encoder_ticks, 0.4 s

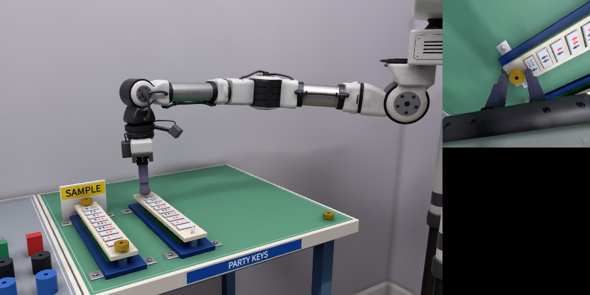R joints -8 93 -89 52 -87 93 -156, 792 383 875, -3 0 -100, -59 81 2, 32. Torso joints 580. Base. Camera 239 1177 1186, 39 -89 -22, -92 -40 -1
1953,3108,1032,2640,1064,3109,278,32,580,0,0,2048

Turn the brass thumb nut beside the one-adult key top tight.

1953,3108,1032,2640,1063,3110,197,3,580,0,0,2048
